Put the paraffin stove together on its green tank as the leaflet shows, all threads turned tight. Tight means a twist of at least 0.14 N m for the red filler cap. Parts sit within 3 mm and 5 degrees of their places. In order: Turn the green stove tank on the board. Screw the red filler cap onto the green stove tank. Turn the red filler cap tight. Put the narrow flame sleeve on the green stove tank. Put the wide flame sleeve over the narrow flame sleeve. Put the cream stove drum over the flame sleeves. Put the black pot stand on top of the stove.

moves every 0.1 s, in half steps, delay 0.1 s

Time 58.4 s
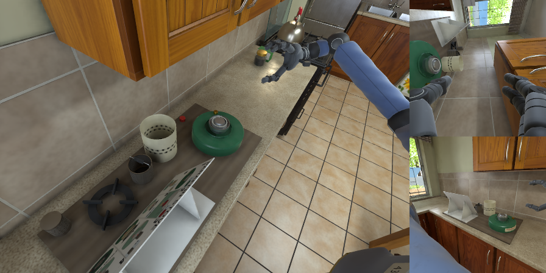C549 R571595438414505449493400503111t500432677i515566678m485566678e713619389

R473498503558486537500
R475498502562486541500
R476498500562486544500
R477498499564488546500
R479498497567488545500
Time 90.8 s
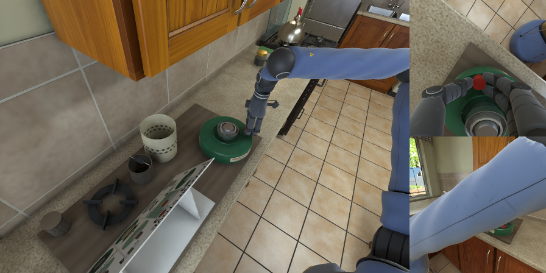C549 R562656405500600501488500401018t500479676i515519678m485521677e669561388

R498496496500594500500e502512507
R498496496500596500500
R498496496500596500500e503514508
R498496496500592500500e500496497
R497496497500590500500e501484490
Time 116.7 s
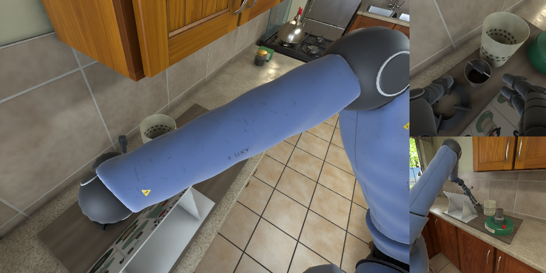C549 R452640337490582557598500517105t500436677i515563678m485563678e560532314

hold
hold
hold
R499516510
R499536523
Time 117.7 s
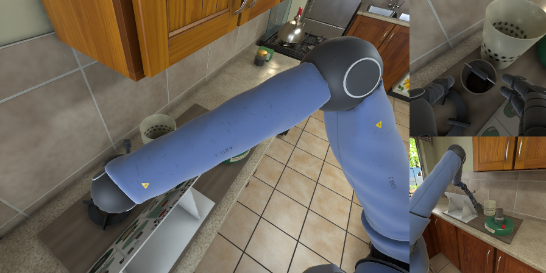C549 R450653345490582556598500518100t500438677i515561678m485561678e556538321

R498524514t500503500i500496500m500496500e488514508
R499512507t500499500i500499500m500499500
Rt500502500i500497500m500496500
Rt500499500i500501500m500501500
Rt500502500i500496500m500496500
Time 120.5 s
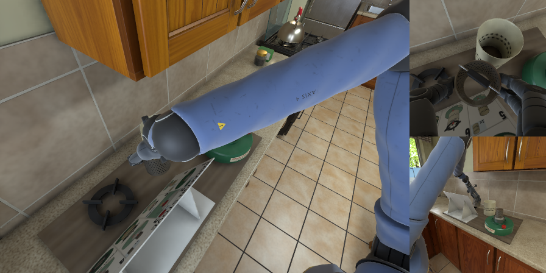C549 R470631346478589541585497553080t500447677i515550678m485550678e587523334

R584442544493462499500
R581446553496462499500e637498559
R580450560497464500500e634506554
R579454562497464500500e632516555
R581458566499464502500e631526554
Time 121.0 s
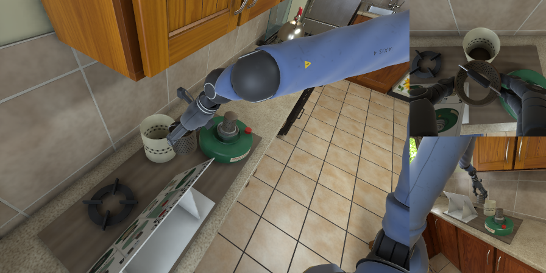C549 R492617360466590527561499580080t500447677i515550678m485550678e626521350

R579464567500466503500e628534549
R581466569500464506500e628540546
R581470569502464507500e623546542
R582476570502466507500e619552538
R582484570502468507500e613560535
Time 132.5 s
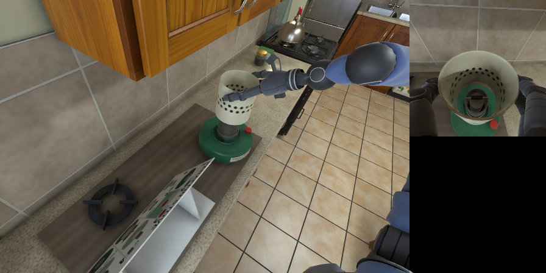C549 R538601397437558553564500576133t500423678i515579679m485579679e695558377

R501584496500500500500e500540527
R500578494e499536526
R500564494e500532521
R501550496e501528517
R501532496e505524512
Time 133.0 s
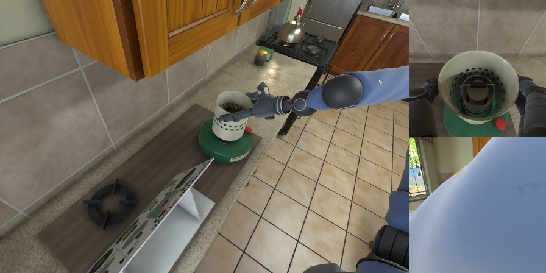C549 R538624397438558553564500576133t500423678i515579679m485579679e693565383

R501522496e505520510
R500516497e505516507
R500508497
hold
hold
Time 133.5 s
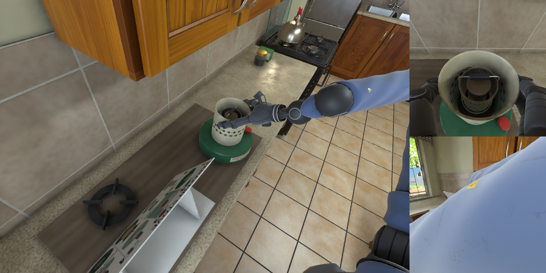C549 R538631397437558553564500577133t500423678i515579679m485579679e693568385

hold
Rt500506501i500495501m500495501
R500498497500502500500t500499500i500499500m500499500
Rt500498500i500501500m500501500
R500498494501498498500t500498500i500503500m500503500
Rt500497500i500504500m500504500
R500498497500500500500t500491500i500507500m500507500
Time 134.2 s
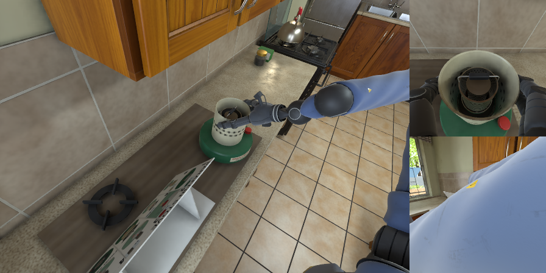C549 R538631397438558553564500577138t500420678i515581678m485581679e693568385

Rt500491500i500507500m500506500
Rt500492499i500505500m500504500
R500496497m500502500
Rt500498499m500501499
hold
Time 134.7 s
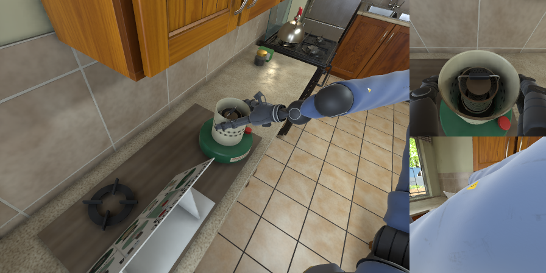C549 R538631397438558552564500577152t500408677i515590678m485590679e693568385

hold
R512470486m500501500
R523444477t500504500i500496500m500496500
R524432470503496497500t500512500i500488500m500488500e530484475
R511436467506492490500i500489500m500488500e514470475
R481446462516482479500t500509499i500489499m500489499e479454479
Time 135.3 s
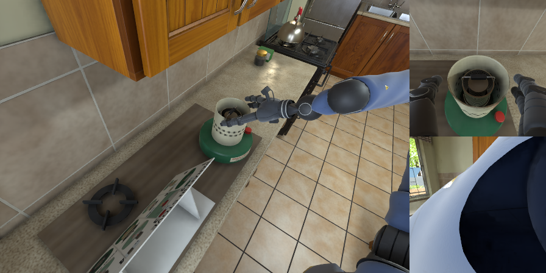C549 R542622394437558552563499577147t500414677i515584679m485584679e697566382

R451458456521472470500t500507500i500489500m500489500e446442482
R423472451519468469500t500506500i500489500m500488500e421438486
R410486447517470472500t500506500i500488500m500488500e409442492
R403500447511472478500t500507500i500489500m500488500e400454495
R400508447506474484500t500508500i500489500m500488500e402468499
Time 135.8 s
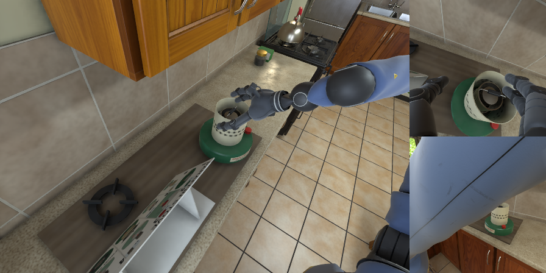C549 R527613382440565547539473588116t500427677i515566678m485565678e679548376

R400516447503476487500t500508499i500488500m500488500e400478502
R402524448498480490500t500509499i500489500m500495500e403488505
R400530450495482493500t500509500i500495500m500495500e403498508
R402534451494484495500t500509500i500497500e406506510
R405538451493486496500t500510500m500497500e407514512
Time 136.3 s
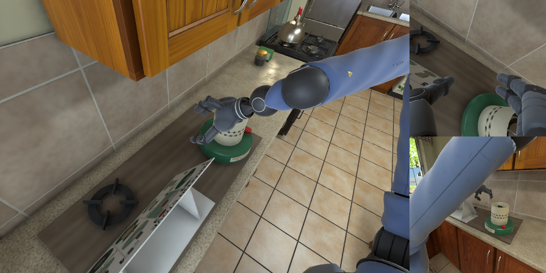C549 R500619368441572536517467593088t500440676i515550678m485552678e650540375

R405540451491486498500t500501500i500496500m500497500e410520514
R405542451490486499500t500502500i500499500m500499500e410526514
R406542452490486499500t500503500i500498500m500498500e414530512
R406544452489486501500t500510499i500495499m500494499e414536512
R406548452490488502500t500502500i500499500m500499500
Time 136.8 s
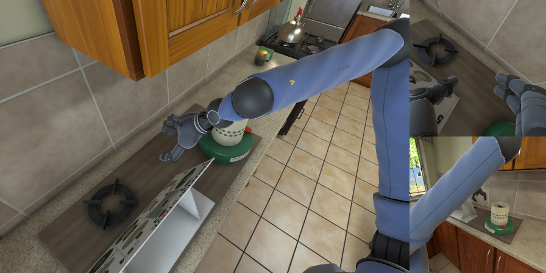C549 R473631355440577522503475597077t500448677i515548678m485548678e622544376

R409550452490488502500i500502500m500502500
R411550453489486504500
R411552453490486505500e423554512
R414556456492488506500e425554509
R427558459492488509500e439558515
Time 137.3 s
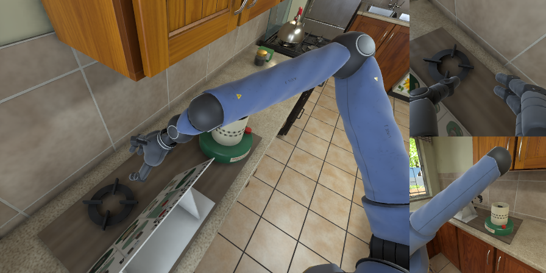C549 R447645342438578507491484598075t500450677i515548678m485548678e598555377

R443554468494490510500
R459546477495492512500
R471536482496494510500
R487518491499498507500
hold
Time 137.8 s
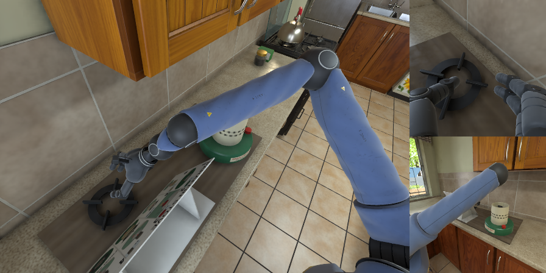C549 R432660334433574498483488598075t500450677i515548678m485548678e585567380

hold
hold
hold
R499498499
R499498499
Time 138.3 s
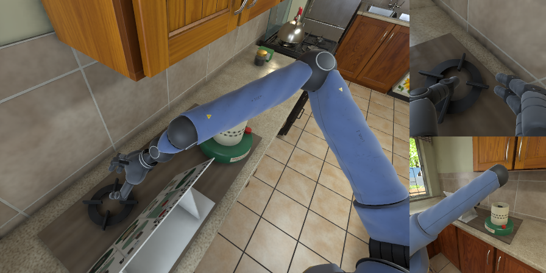C549 R432660334432573498483487598075t500450677i515548678m485548678e585568380

R499498499
hold
hold
hold
R494516498
R487536497t500503500i500498500m500498500
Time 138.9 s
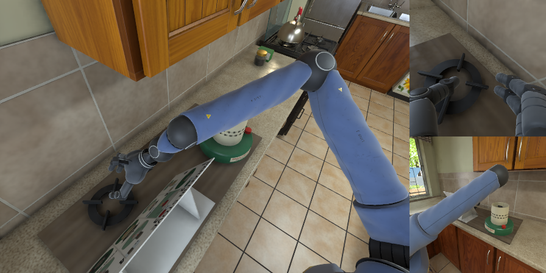C549 R431660334432573498483487598075t500450677i515548678m485548678e585568381

R486542495t500507500i500495500m500495500
R490532496t500502500i500498500m500498500
R495516496t500509499i500493500m500493500
R498502496t500498500i500501500m500501500
hold
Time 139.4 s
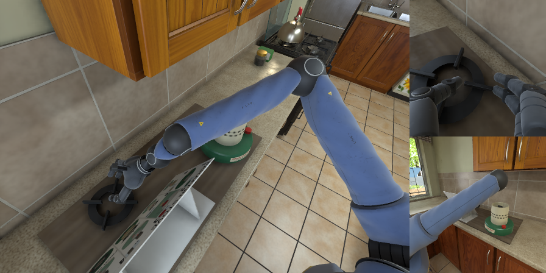C549 R428669334432573498483487598063t500457676i515543678m485543678e581573381

R500498497t500504500i500496500m500500501
Rt500512500i500488500m500500501
Rt500512500i500488500m500499500
Rt500502499i500498499m500496499
Rt500510497i500495498m500487498
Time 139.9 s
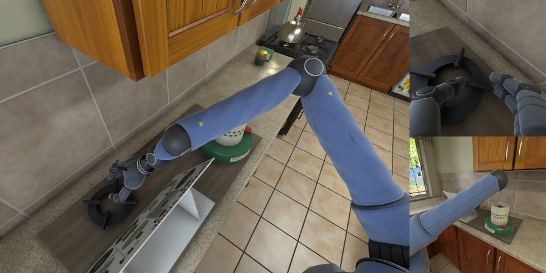C549 R428669334432573498483487598054t500463677i515534678m485545679e580574381

Rt500522493i500487496m500478496
Rt500530490i500480495m500473494
Ri500485496
Rt500530489i500488497m500467492
Rm500463491
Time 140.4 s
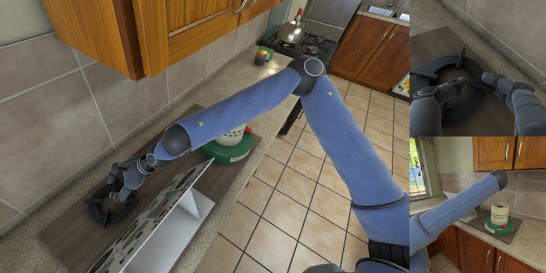C549 R428669334432573498483487598040t500469675i515516673m485546678e580574381

Rm500462491
Rt500527490
hold
R501494496
hold
R501494496t500525491i500501501
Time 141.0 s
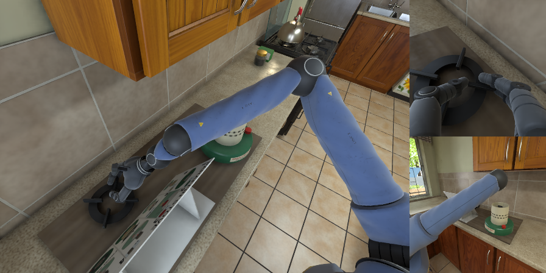C549 R428669334432573498483487598037t500470675i515511671m485547679e580573381

hold
hold
Rt500524491m500463491
R501484498498500499500t500523492i500501500
R501464498m500464491
R510444504498506496500
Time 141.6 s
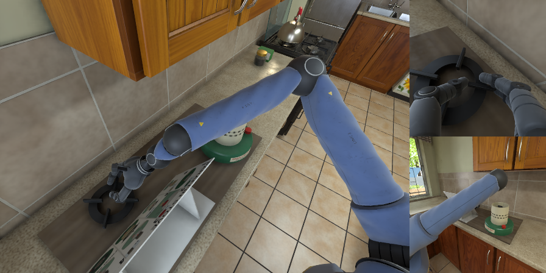C549 R429668334432573498483487598037t500469675i515512672m485547679e581573381

R528432514494518489500m500464492
R545426524492524488500e530448481
R559432530495528488500
R569438537496530489500
R573444538497528492500
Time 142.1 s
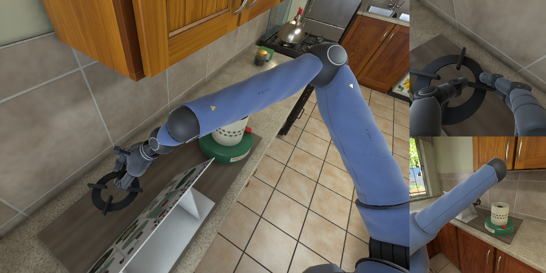C549 R438651339438578506499491600038t500469675i515513672m485546679e588560377

R575446539498528493500
R576446541499528492500
R576448538499528492500e552460487
R578448539500528494500e554460487
R576448541500528494500e553466491
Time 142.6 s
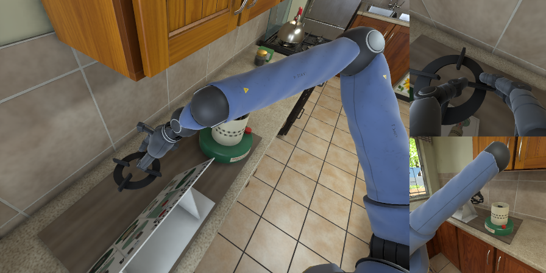C549 R459638350446582520524492597038t500469675i515513672m485546679e604548374

R576448543501528496500e552470490
R576450541501528496500e552472490
R576448541500528497500e553472488
R578448542501530498500
R578452542504530498500
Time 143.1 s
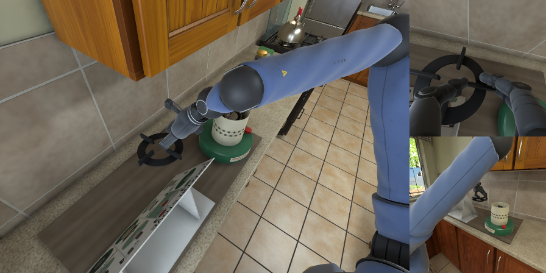C549 R480625363455583533548491587038t500469675i515513672m485546679e619539371

R578452542504528498500
R578452542503528500500e553480488
R579454543504528501500e556478482
R578458542504528501500e557462462
R578460542504528501500e559450445
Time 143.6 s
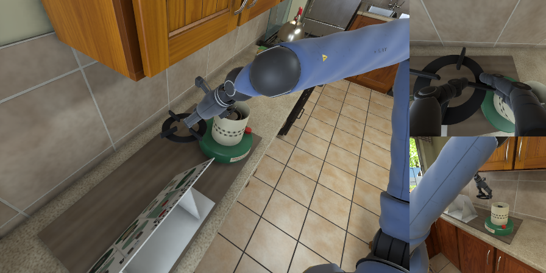C549 R502613375465581546569489572038t500469675i515513672m485546679e634533367

R579462540506526502500e560454447
R584472544506526502500t500524492m500463491e559476467
R584480547506528502500e553496491
R584492547506526502500e550504501
R582498543507524504500e549506505
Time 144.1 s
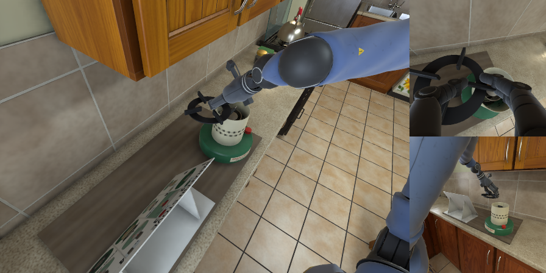C549 R525605388476578558585488552038t500469676i515513672m485546679e651524356

R578506539506522502500t500523492m500464491e542500495
R569510534504520501500e537488476
R555510525506516500500t500522493i500501501m500465492e527490481
R541506517504512498500e520502499
R528506514503508500500e513506506
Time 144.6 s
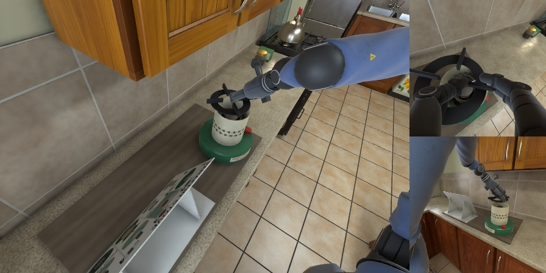C549 R545608399486575565593487535038t500469676i515513673m485546679e662522352

R513502506t500521493i500501500m500466492e510506506
Rt500520493i500502500m500467492e506504505
Rt500519494m500468493
R500494494
hold
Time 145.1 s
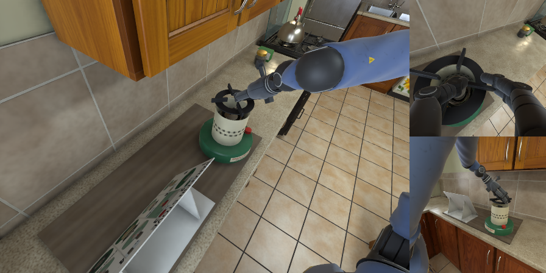C549 R549609402489574566594487531039t500469676i515515673m485546679e663522352

Rt500521493m500467492
R501510496499500504500
R502526494500500506500
R501530496
R500524494
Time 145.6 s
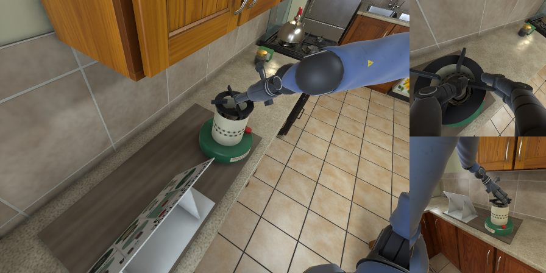C549 R549612401487574566594488531040t500469676i515516673m485546679e663524354

R500518494
R501512496e499506507
R500504497
R498498496500500503500
hold
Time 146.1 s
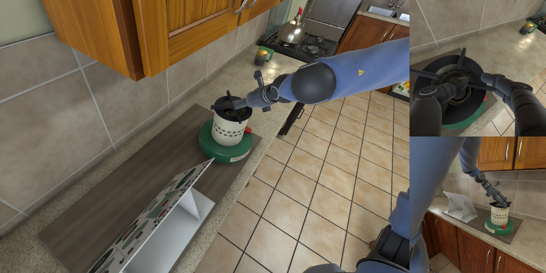C549 R549618401487573567594488531040t500469676i515516673m485546678e662525356

hold
R500500497500502500500t500512497m500481497
Rt500501500m500498500
Rt500499500i500501500m500501500
Rt500497500i500503500m500502500
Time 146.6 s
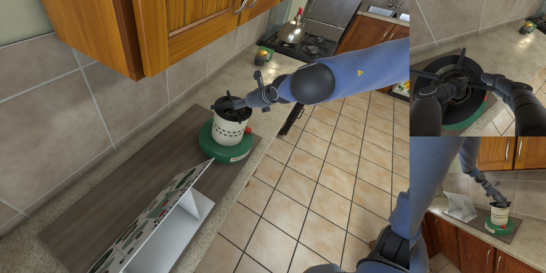C549 R549618401488573567595488530041t500468676i515516673m485547679e661524356

R501498498500498500500t500496500i500505500m500503500
Rt500491500i500513502m500506500
Rt500486500i500524504m500509500
Rt500489500i500523504m500505500
Rt500494500i500516502m500500499
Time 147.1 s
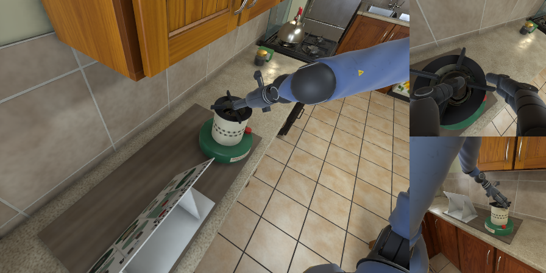C549 R549618401487573567594488531061t500458677i515529676m485554679e662525356

Ri500508501m500496500
Rm500494500
Rm500493500
R500492494t500494500i500507500m500499500
R502470486t500491500i500510500m500505500
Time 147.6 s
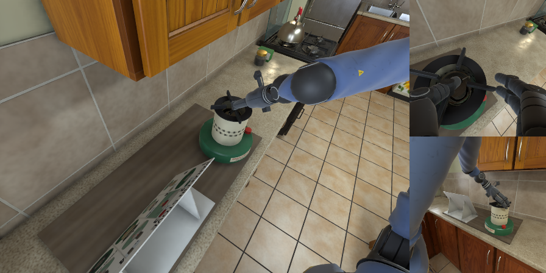C549 R549618401487573567594488531073t500452677i515546678m485550678e662525356

R507446474499496502500
R514434454498486506500e571502483
R524436436498476509500e604516485
R533444423496470510500e619530492
R533454417496468510500e618544502
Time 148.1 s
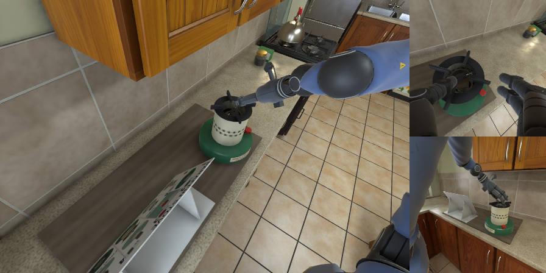C549 R552605392478573564591492540089t500443677i515555678m485555678e676524351

R528462420498470509500e598560525
R525470429499476507500e579562532
R521478443499482507500e564546519
R516484455500486506500
R507490474500492503500
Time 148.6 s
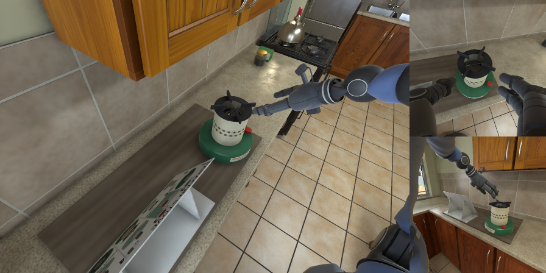C549 R560596373457571556579500561089t500443677i515555678m485555678e699536353

R502494491
hold
R500498497
hold
hold
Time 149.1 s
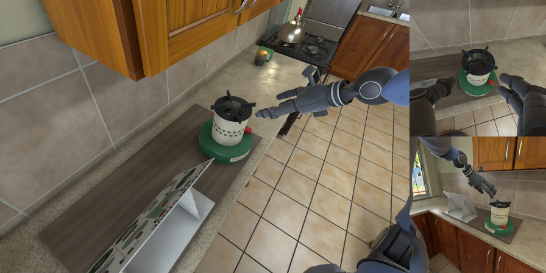C549 R561595370454570554577501564089t500443677i515555678m485555678e703538354

hold
hold
hold
hold
hold
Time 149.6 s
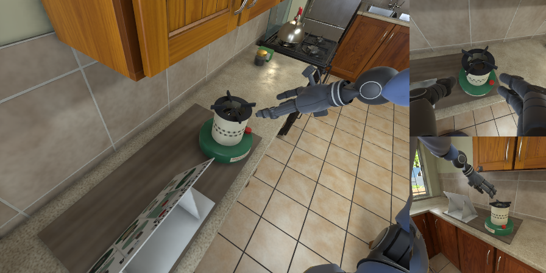C549 R561595370454570554577501564089t500443677i515555678m485555678e703538354

hold
